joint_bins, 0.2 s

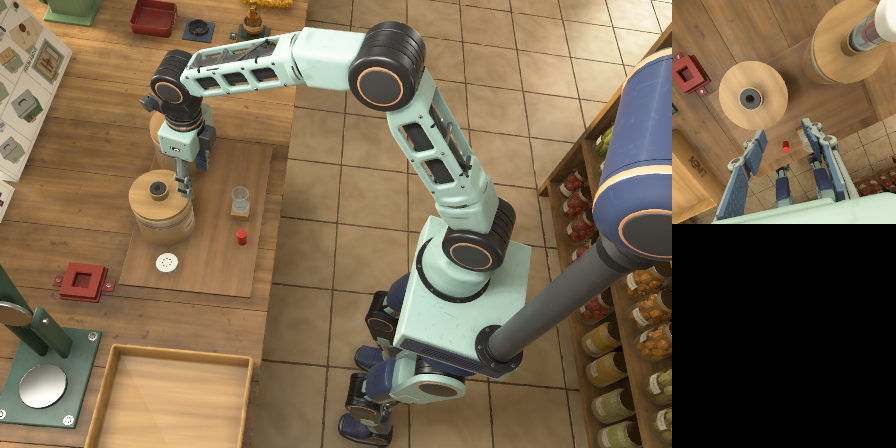R joints 7 35 7 86 -5 60 1, 581 -22 184, 0 -1 -100, 0 -100 1, 62. Torso joints 439. Base. Camera 235 551 1147, 4 -51 -86, -95 -28 12

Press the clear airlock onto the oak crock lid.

137 118 128 159 128 107 121 115 128 128 128 128
